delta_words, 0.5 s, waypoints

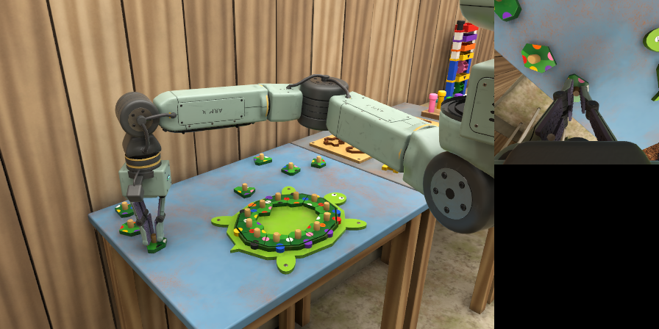R -201 464 711, 0 100 0, 100 0 -3, 11. Base. Camera 497, -1 41 91, 100 3 0

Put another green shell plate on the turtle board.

R right 8 up 26 away 1 tipaway 0 close 3 B499500500
